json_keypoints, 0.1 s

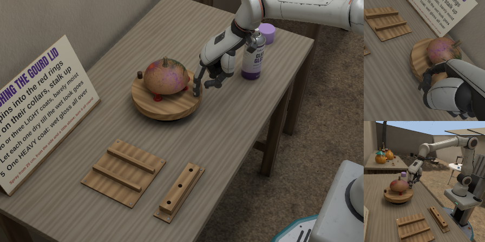R 569 -79 911, -25 -8 -96, 91 32 -26, 0, tips 46 111 134, 42 155 173, 8 57 91, -14 53 84, -31 53 77. Base. Camera 167 902 1920, 33 -58 -74, -87 -49 0
{"arm": {"points": [598.9, -69.6, 1026.6, 559.7, -82.1, 913.4, 577.9, -75.7, 908.2], "thumb": [46.4, 111.0, 134.1], "index": [41.6, 155.4, 172.9], "middle": [7.8, 57.0, 90.9], "ring": [-13.6, 53.3, 83.7], "little": [-31.2, 53.3, 77.4]}, "base": [0.0, 0.0, 0.000]}

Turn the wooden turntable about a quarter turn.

{"arm": {"points": [621.2, -115.8, 1024.9, 581.7, -128.5, 911.9, 599.9, -122.2, 906.6], "thumb": [46.4, 111.0, 134.0], "index": [40.5, 155.5, 172.2], "middle": [7.7, 57.1, 90.8], "ring": [-13.6, 53.4, 83.9], "little": [-31.0, 53.3, 77.4]}, "base": [0.2, 0.0, 0.000]}
